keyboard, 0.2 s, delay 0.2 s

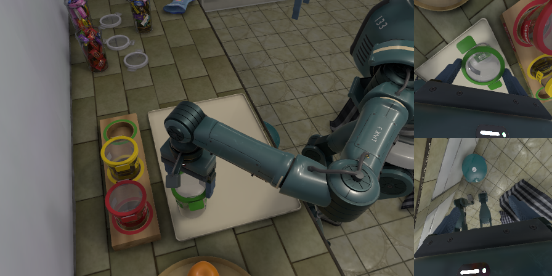R 321 579 1062, 0 100 0, 48 0 88, 110. L -40 656 409, 0 100 -1, -87 1 49, 92. Base. Camera 772, 0 77 64, 100 0 0

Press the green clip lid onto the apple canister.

L> z18
